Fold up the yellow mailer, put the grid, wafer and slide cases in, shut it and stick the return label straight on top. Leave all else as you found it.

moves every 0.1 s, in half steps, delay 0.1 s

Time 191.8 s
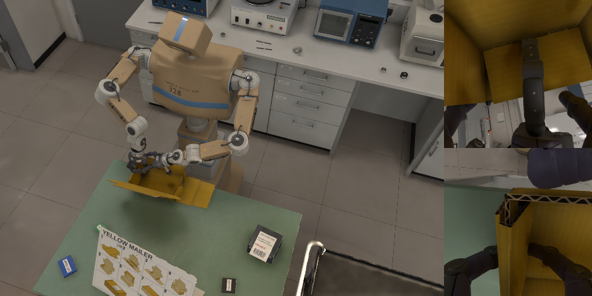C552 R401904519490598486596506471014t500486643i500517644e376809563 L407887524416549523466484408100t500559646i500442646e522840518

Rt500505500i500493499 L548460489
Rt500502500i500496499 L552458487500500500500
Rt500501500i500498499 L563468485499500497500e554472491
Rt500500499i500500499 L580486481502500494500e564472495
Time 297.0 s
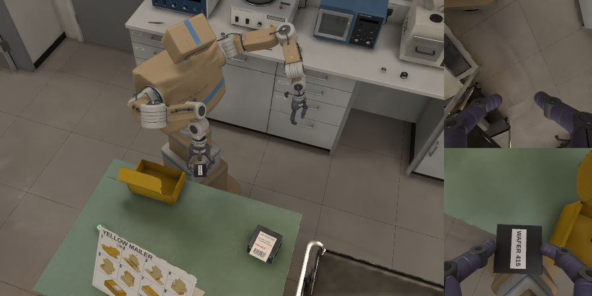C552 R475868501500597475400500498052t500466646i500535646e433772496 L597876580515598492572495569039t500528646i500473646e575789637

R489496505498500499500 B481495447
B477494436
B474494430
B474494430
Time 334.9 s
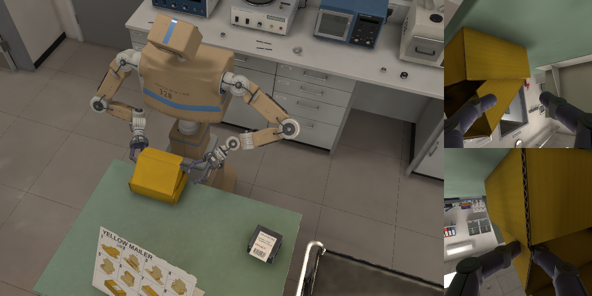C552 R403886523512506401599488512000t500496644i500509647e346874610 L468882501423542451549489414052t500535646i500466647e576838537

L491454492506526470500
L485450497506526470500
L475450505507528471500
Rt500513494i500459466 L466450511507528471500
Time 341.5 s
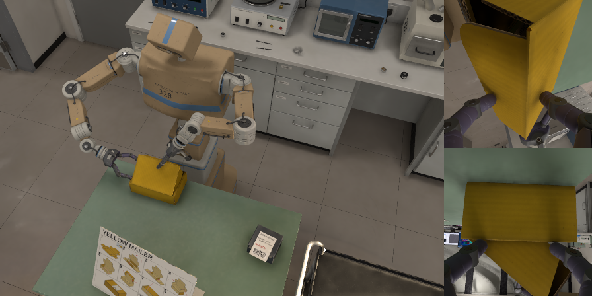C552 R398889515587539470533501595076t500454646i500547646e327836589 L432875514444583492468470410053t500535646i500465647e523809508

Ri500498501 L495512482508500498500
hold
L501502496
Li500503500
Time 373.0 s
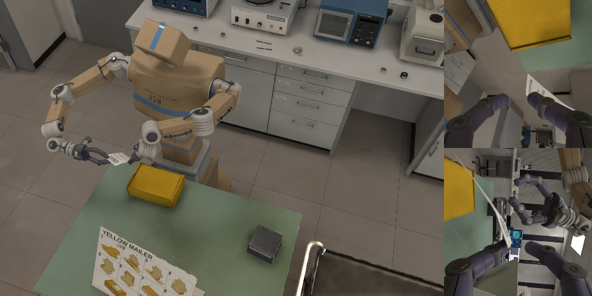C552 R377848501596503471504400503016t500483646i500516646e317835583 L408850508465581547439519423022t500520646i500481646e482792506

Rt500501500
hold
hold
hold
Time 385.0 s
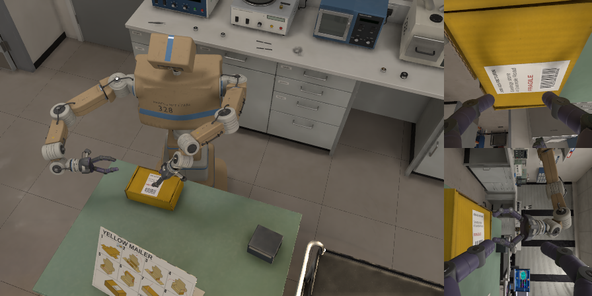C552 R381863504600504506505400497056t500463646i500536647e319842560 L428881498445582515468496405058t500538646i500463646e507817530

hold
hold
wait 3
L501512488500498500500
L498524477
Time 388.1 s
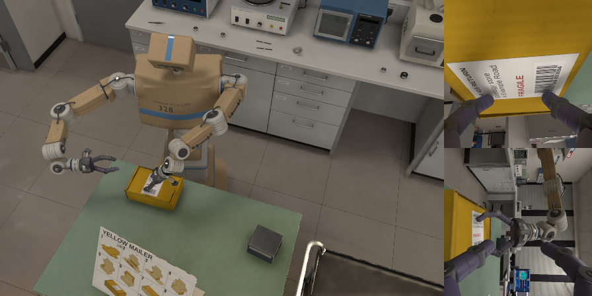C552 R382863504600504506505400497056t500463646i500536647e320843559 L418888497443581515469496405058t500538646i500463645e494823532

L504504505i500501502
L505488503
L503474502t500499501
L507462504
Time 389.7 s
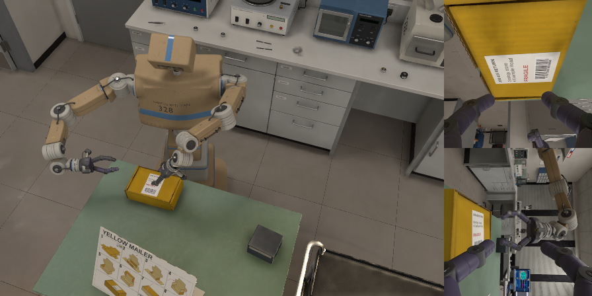C552 R382863504600504506505400497056t500463646i500536647e319843560 L428876497446582519469501405057t500537646i500463646e503813532

L485542540522500493500
L493538529
L499530516506500499500
L506522506
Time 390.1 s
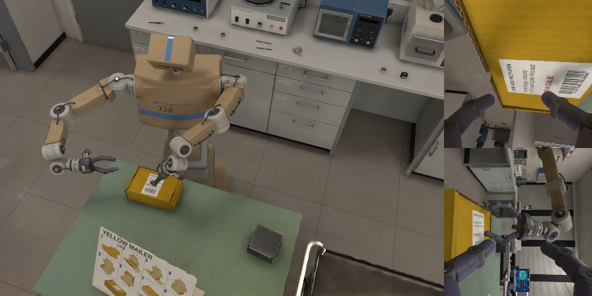C552 R382863504600504506505400497056t500463646i500536647e319843560 L425885504449581529470514406057t500537646i500463646e497820532

L504518505
L504516505
L503518507t500501500
Lt500502500
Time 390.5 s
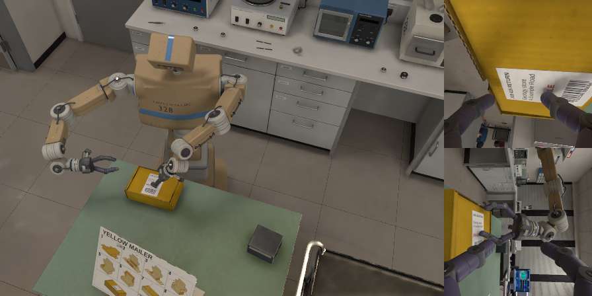C552 R382863504600504506505400497056t500463646i500536647e320843560 L425887503448581528469513406055t500535645i500463646e497821532

L504514508
L504500508t500504501
L504484508
L504470508t500505501
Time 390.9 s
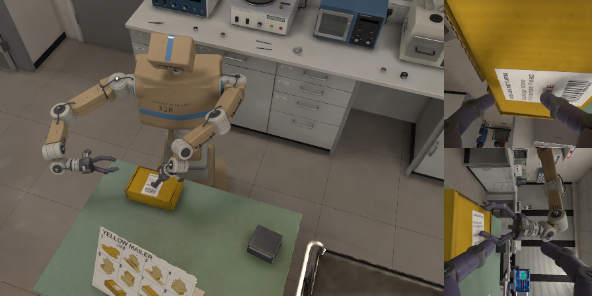C552 R382863504600504506505400497056t500463646i500536647e320843559 L425886503449581528470513406057t500538646i500463646e497821532

R503494507 L509460508t500501500
R497490515 L527456511t500499500
R490484522 L547454510
R488482525 L563454511
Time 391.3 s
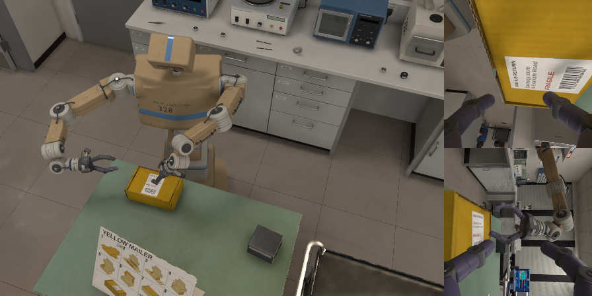C552 R380862505600504506505400497056t500463646i500536647e318842561 L430878504449581528470514406058t500538646i500463646e502815532

R485482526 L570454511
R486482524 L574458509
R485480526 L579458508
R487480527 L584458508
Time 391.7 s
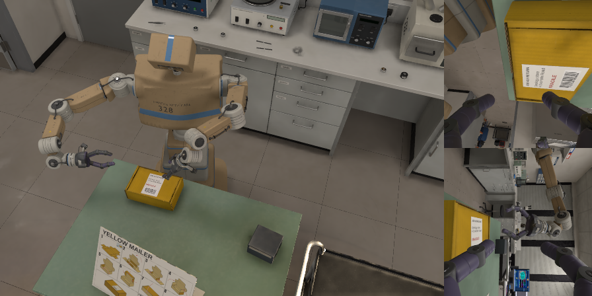C552 R376859510600505506505400497056t500463646i500536647e315841566 L444869505449581528470514406058t500538646i500463646e517809531

R488482525 L579462508
R493488517 L552476506
L519490503
hold
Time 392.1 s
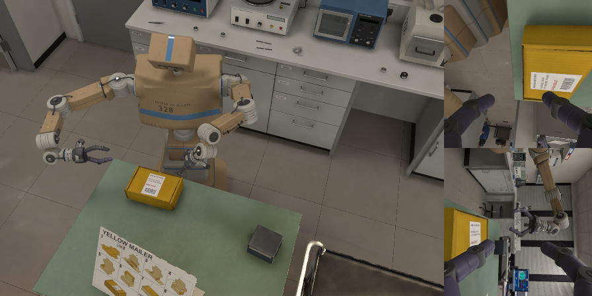C552 R374856513600505506505400497056t500463646i500536647e314839569 L455864505449581528470514406058t500538646i500463646e525806533

hold
hold
hold
hold
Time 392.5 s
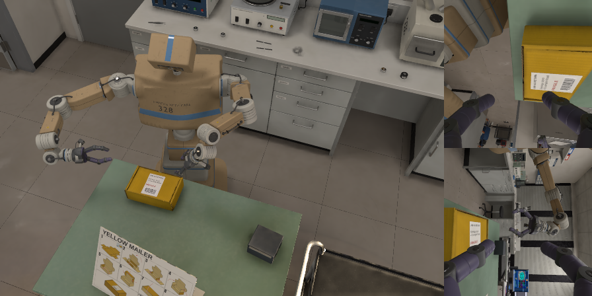C552 R374857513600504506505400497056t500463646i500536647e314839569 L455864505449581529470514406058t500538646i500463646e525805533

hold
hold
hold
hold
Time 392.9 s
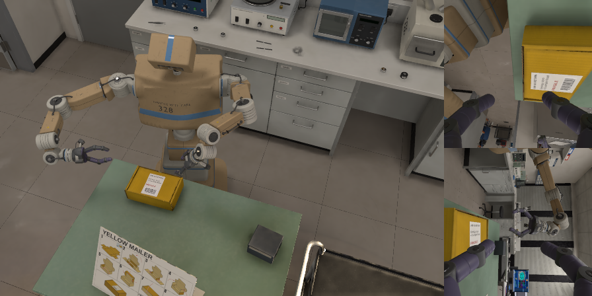C552 R374857513600504506505400497056t500463646i500536647e314839569 L455864505449581529470514406058t500538646i500463646e525805533

hold
hold
hold
hold
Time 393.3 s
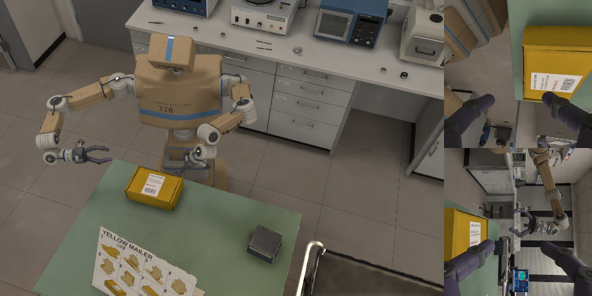C552 R374857513600504506505400497056t500463646i500536647e314839569 L455864505449581529470514406058t500538646i500463646e525805533

done
